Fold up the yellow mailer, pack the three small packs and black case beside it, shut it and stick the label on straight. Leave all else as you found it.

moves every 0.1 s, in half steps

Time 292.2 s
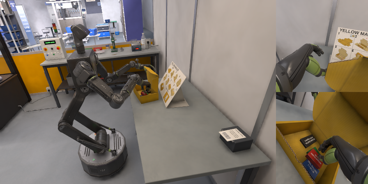C528 R501668574510599510571486569012t515533624i524560625m507560625r490540567l479539560e449637483 L521650636558565451423524441060t515491624i524416625m506416625r490460566l478461560e406657639

L456506478
L454504481e457514506
Rt496495501 L457506480e455510517
L461508476e457510509
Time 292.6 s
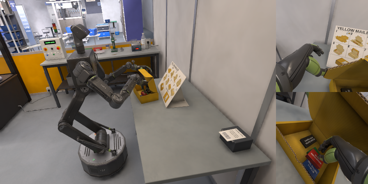C528 R501668574510599510571486569011t515534625i524560625m507560625r490540567l479539560e449637483 L511651632558565451423524441059t515489624i524416625m506416625r490460566l478461560e397661639

L466510469
Rt497494500 L472508462t500503500
L485502455e487508484
L499496450t501504500e501502496
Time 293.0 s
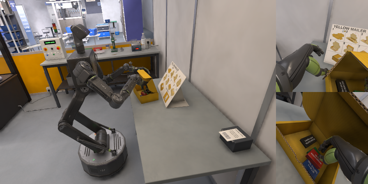C528 R501668574510599509571486569011t515534624i524560625m507560625r490540567l479539560e449637483 L505652624558565451423525442057t512488624i524416625m506416625r490460566l478461560e391663636

L513492452t503505500e516496503
L525490453e528492500
L535492457t506506500e538492492
Rt497495502 L542492462e542490493
